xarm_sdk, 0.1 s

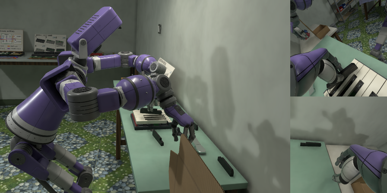R 499 -445 974, 0 -1 -100, 70 -71 0, 27, tips 15 26 125, 24 68 126, 6 68 125, -10 40 66. L 475 -8 931, 2 10 -100, 32 94 10, 6, tips 16 -36 124, 23 -58 125, 7 -56 126, -10 -43 56. Base. Camera 191 -1229 1415, 19 93 -32, 98 -18 5
right.set_servo_cartesian([499.2, -445.3, 973.5, 179.7, 0.2, 44.4])
right.set_gripper_position(240)
right.move_thumb(15.4, 25.6, 124.8)
right.move_index(23.6, 67.9, 125.6)
right.move_middle(6.4, 67.6, 125.1)
right.move_ring(-10.0, 40.2, 66.3)
left.set_servo_cartesian([475.2, -7.9, 931.0, 174.5, -0.8, 161.1])
left.set_gripper_position(54)
left.move_thumb(15.5, -35.7, 124.4)
left.move_index(23.2, -57.5, 125.4)
left.move_middle(6.7, -55.9, 126.0)
left.move_ring(-9.9, -42.8, 55.6)
base.move(0.0, 0.0, 0.0)

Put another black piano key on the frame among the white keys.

right.set_servo_cartesian([499.1, -445.7, 972.7, 179.7, 0.3, 44.4])
right.move_thumb(15.2, 26.2, 124.5)
right.move_index(23.8, 67.8, 124.9)
right.move_middle(6.3, 67.5, 125.1)
right.move_ring(-10.0, 40.0, 65.5)
left.set_servo_cartesian([496.1, 48.7, 929.4, 172.5, -1.3, 170.2])
left.set_gripper_position(0)
left.move_thumb(16.4, -47.0, 120.7)
left.move_index(22.5, -52.5, 123.0)
left.move_middle(6.1, -48.7, 122.8)
left.move_ring(-9.9, -42.4, 55.8)
